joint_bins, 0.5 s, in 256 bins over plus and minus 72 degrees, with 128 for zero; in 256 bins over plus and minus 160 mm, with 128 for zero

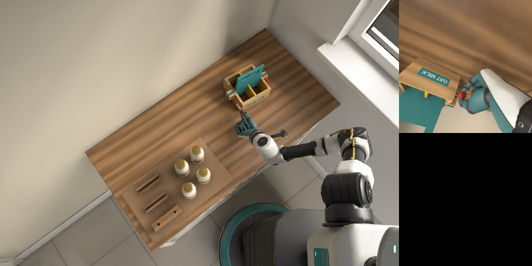R joints -39 38 97 -31 -52 -66, 224 -581 868, 43 -90 -1, 10 6 -99, 4, tips 15 32 124, 18 59 125, 7 44 67, -9 40 60, -20 37 57. Torso joints 445. Base. Camera 363 -57 2170, 3 -31 -95, -100 -5 -2

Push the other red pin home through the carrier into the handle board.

129 129 126 128 129 128 0 128 128 128 128 128 128 128 128 128 128 128 128 128 128 128 128 128 128 128
